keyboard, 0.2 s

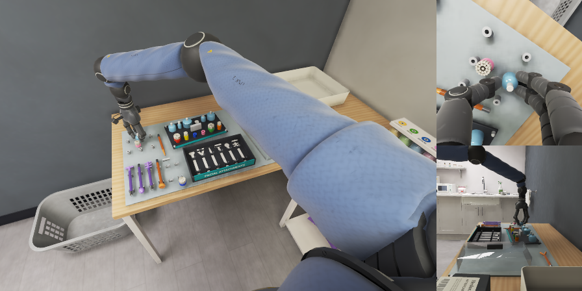R -393 719 740, 0 100 0, -73 0 68, 22, tips 0 -24 178, 15 21 179, -15 21 179. Camera 758, 0 73 68, 100 0 0

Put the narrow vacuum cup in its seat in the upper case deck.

> x16 thumb 0 4 -2 index 0 -2 -1 middle 0 -2 -1
